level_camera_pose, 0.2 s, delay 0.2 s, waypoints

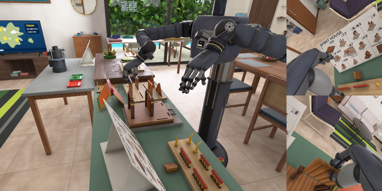R -73 363 917, -6 100 0, -97 -6 -23, 1, tips 15 38 124, 24 53 125, 6 53 125, -10 43 56, -22 42 51. L 195 249 595, 0 100 0, 85 0 52, 96, tips 15 12 123, 21 -106 124, 4 -106 125, -13 -107 122, -28 -104 102. Base. Camera 632, 0 44 90, 100 -1 0
R482591479494600500403494477001t500500500i500500500m500500500r500500500l500500500 L549562399500600500585500552096t500500500i500500500m500500500r500500500l500500500 B500500500

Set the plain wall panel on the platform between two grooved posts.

R482592479495600499403495477001t502518493i498492497m499491495r500499500
